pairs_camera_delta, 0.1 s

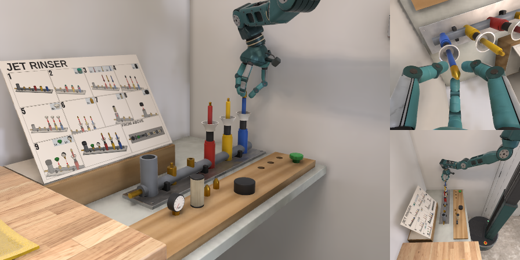R 167 -126 1228, -26 94 21, -96 -23 -16, 27, tips 0 -22 152, 19 11 153, -19 11 152. Base. Camera 382, 0 -97 -25

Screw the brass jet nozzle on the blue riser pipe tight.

position x=+0 y=+0 z=+0 rotation rx=+0.0 ry=+0.3 rz=+0.1 grip=-9 thumb thumb_x=+0 thumb_y=+5 thumb_z=+0 index index_x=-5 index_y=-3 index_z=+0 middle middle_x=+2 middle_y=-1 middle_z=+0 | base forward=+0 left=+0 turn_left=+0.0
